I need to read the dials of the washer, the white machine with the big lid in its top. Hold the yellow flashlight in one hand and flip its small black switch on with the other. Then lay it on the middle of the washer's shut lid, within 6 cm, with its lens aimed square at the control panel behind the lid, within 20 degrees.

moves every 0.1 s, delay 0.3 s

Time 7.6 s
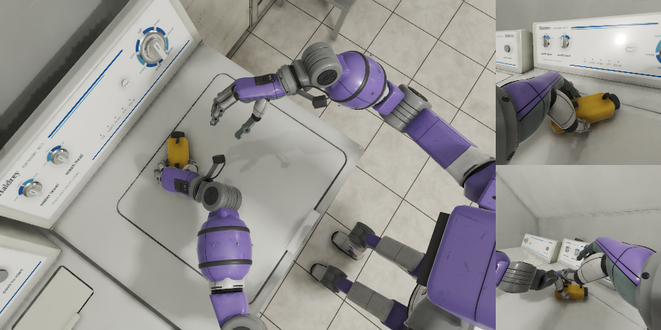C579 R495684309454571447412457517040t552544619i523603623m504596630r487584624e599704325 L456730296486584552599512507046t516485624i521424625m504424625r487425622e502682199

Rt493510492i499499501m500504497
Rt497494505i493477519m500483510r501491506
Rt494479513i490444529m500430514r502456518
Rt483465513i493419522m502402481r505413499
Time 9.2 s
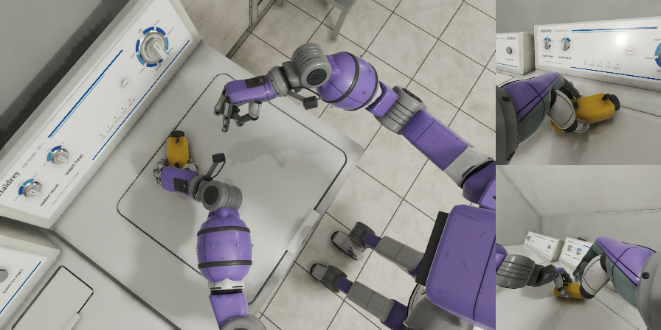C579 R490687308457573447411456511000t521544580i517548625m506544574r490540566e596703324 L457726296486584552599512508046t514486624i521424625m504424625r487425622e501681199

R490520498505494500500 L533486486500496500500e498492491
R494516499503496500500 L526494489e499497494
R496510500502498500500 L517498493500499500500
R498507500 L510500496
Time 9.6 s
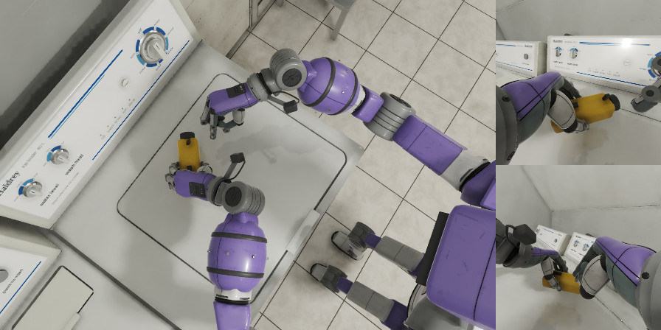C579 R484696306463577448410456499000t521544580i517548625m506544574r490540566e588701319 L466715291482584551598513514046t514486624i521424625m504424625r487425622e500675195

hold
R500501500500500500500
hold
L500499500
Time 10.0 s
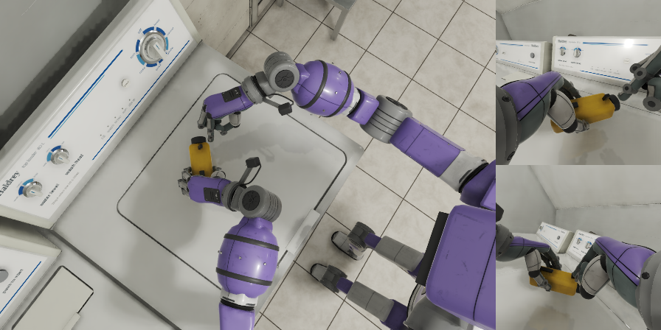C579 R482701306465579449410456494000t521544580i517548625m506544574r490540566e586701318 L474714288481584551598513516046t514486624i521424625m504424625r487425622e500674193

R500504498
R498511495
R495515494
R492513494
R490509496
